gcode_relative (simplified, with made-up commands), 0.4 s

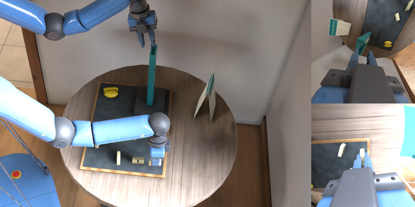R 594 -309 82, 0 0 -100, -31 -95 0, 11. L 672 15 355, 19 -15 -97, -89 38 -23, 28. Base. Camera 191 -1161 1577, 26 57 -78, 93 -35 5

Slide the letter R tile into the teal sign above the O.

T1 G91 G1 X34.7 Y35.7 Z75.9 A0.0 B-0.3 C-15.8 S0.0
T2 G91 G1 X-62.2 Y55.0 Z-49.1 A-1.1 B-4.9 C5.3 S27.9
